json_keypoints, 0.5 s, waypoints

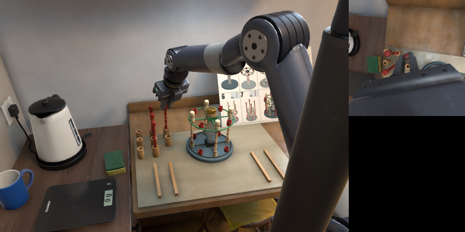R 550 416 151, 32 28 -90, 65 -76 0, 14. Base. Camera -265 261 623, 84 13 -53, 14 -99 -2
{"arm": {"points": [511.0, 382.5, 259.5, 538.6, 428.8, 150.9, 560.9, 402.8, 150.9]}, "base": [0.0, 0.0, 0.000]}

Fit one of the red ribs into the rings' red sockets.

{"arm": {"points": [499.7, 361.9, 374.8, 534.4, 400.9, 266.2, 546.5, 384.9, 266.2]}}
